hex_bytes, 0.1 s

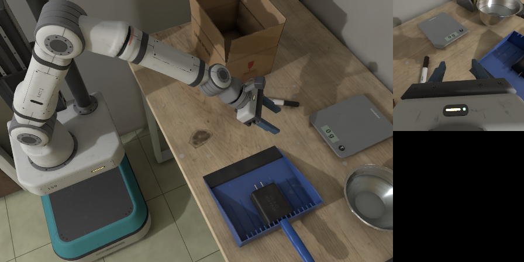R 227 783 538, 80 58 -15, -18 -1 -98, 64. Camera 868, 0 84 54, 100 0 0

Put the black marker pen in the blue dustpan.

80374082D8B881477F724
